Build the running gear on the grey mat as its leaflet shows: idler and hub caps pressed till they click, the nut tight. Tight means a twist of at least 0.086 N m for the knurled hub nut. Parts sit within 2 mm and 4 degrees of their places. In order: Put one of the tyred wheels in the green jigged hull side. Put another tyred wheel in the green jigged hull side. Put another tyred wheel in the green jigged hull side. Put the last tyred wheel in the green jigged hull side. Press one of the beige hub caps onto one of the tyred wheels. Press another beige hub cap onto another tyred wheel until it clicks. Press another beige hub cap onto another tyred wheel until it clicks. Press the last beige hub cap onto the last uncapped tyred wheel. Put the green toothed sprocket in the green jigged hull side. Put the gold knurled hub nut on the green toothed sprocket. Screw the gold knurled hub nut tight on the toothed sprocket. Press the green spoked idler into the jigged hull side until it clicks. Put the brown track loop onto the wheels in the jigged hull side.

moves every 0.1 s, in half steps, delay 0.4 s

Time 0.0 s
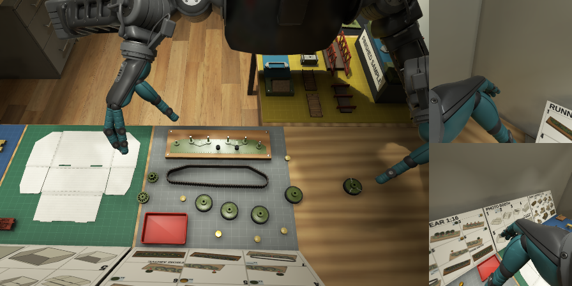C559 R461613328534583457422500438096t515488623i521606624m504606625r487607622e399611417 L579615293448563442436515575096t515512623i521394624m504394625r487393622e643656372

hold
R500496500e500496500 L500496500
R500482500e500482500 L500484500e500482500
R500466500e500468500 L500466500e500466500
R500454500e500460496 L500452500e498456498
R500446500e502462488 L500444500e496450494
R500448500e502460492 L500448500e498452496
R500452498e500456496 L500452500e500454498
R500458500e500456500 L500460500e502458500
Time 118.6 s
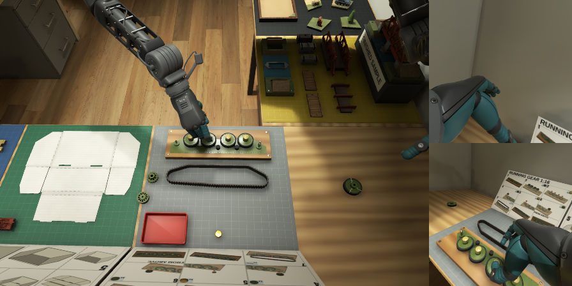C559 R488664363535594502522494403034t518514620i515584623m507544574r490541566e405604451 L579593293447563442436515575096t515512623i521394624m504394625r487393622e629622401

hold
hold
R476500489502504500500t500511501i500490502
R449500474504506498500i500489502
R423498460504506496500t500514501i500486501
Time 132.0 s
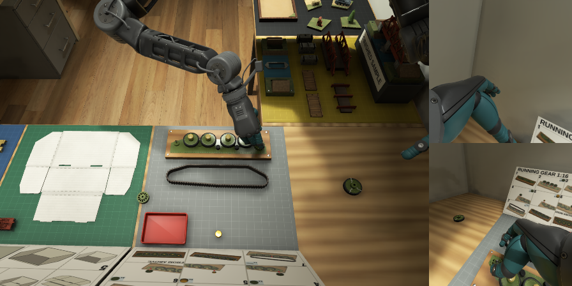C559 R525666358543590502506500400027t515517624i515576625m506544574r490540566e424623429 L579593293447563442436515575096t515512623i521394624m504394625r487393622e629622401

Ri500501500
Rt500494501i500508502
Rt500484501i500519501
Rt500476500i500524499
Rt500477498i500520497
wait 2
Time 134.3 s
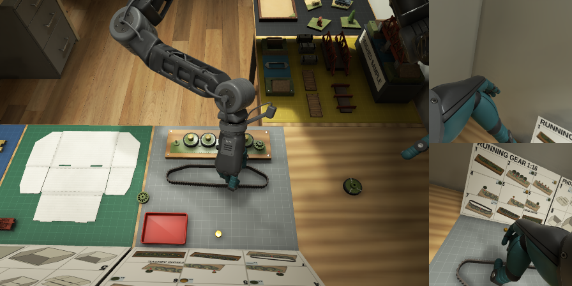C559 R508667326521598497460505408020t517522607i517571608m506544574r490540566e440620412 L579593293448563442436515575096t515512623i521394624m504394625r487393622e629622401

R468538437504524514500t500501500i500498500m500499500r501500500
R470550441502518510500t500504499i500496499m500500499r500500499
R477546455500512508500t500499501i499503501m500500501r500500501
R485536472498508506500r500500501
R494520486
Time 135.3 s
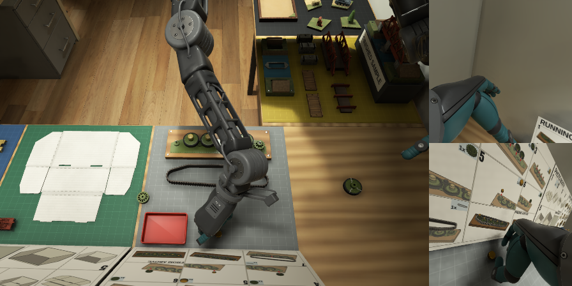C559 R493681296500600500427500432015t517525606i517568608m506543574r490540566e479614397 L579593293448563442436515575096t515512623i521394624m504394625r487393622e629622401

hold
hold
R506512498t500501500
R512522496t500503499i500497499
R512526496t500501500i500500501
R506524496t500503499i500497499m500500499r500500499
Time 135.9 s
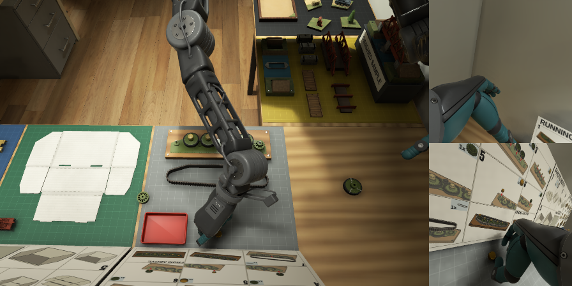C559 R493681296500600500427500432016t517525606i517569607m506543574r490540566e479614397 L579593293447563442436515575096t515512623i521394624m504394625r487393622e629622401

R500520498t500499500i500500501m500500501r500500501
R500516500t501503499i501496499m500500499r500500499
Rt500499501i500500501m500500501r500500501
hold
R500500500t500499501
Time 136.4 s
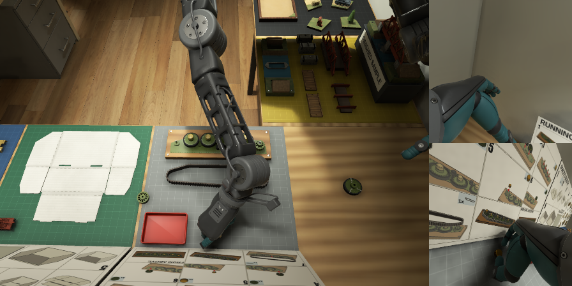C559 R495686295500600500427500432013t517527606i517567608m506543574r490540566e488613397 L579593293448563442436515575096t515512623i521394624m504394625r487393622e629622401

hold
Rt500505500i500495500
Rt500505500
Ri501494500
R500500500500498500500i501494500
Rt500498499i500498499
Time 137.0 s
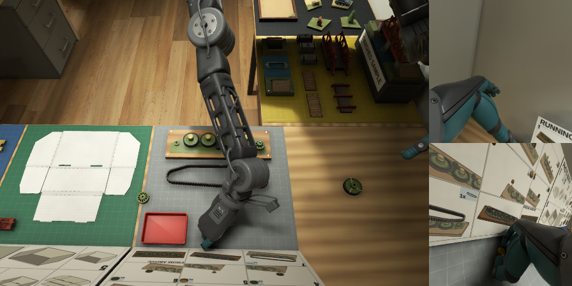C559 R495688295500600500427500432012t517528607i517566608m506543574r490540566e492613398 L579593293447563442436515575096t515512623i521394624m504394625r487393622e629622401

R500502500t500501498i500497497m500500498r500500498
R500504500t501504497i501496496m500500497r500500497
Rt501505498m500500497r500500497
R500502500t501505498i501494498m500500497r500500497
R500504500m500500497r500500497
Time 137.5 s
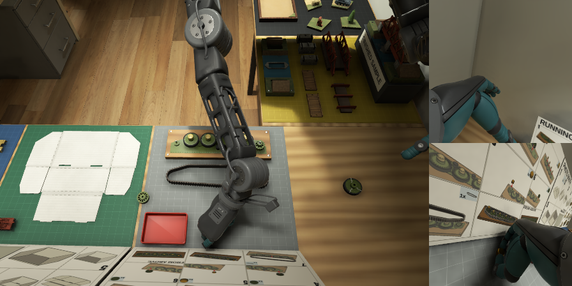C559 R494688295500600500428500431006t517530606i518560608m506543574r490540566e490613398 L578593293447563442436515575096t515512623i521394624m504394625r487393622e629622401

Rm500500497r500500497
R500502502m500500497r500500497
hold
Rm500500497r500501497
hold
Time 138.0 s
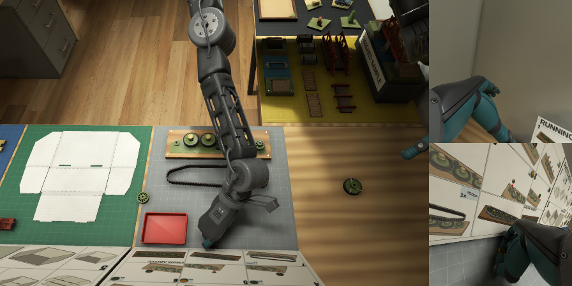C559 R495688295500600500428500431004t517533605i518560607m507543569r490541561e492612398 L579593293447563442436515575096t515512623i521394624m504394625r487393622e629622401

Rm500500497
Rm500501498r500501499
R500498500
R502484504
R504466510
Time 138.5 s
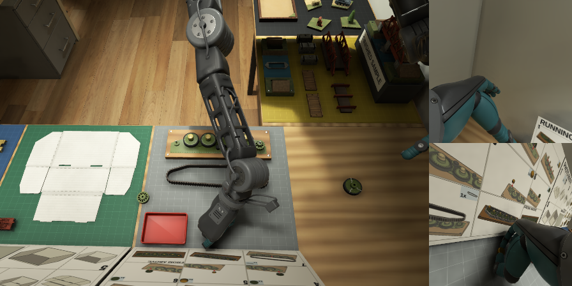C559 R495688295500600500428500431004t518533606i518560608m507544565r490542557e491613398 L579593293447563442436515575096t515512623i521394624m504394625r487393622e629622401

R507464520500494500500
R517474534500484500500
R523486545502476500500
R530488559502470500500
R536488571502464500500
R538490579502462498500e419512530
